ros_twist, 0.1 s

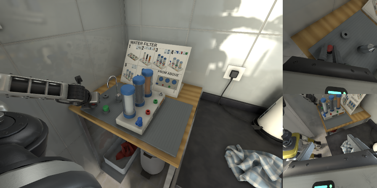R 387 -192 1177, 5 80 -59, 100 0 7, 110. L 320 578 901, 46 51 -73, 75 -67 0, 18. Base. Head 41 35. Camera 107 57 1305, 62 53 -58, 65 -76 0

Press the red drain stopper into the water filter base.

right_twist: {linear: {x: 0.000, y: 0.000, z: 0.000}, angular: {x: 0.00, y: 0.00, z: 0.00}}
right_gripper: {position: 0.110}
left_twist: {linear: {x: 0.007, y: -0.008, z: 0.140}, angular: {x: 0.00, y: 0.00, z: 0.00}}
left_gripper: {position: 0.000}
cmd_vel: {linear: {x: 0.000, y: 0.000}, angular: {z: 0.00}}
head: {pan: 0.00, tilt: 0.00}
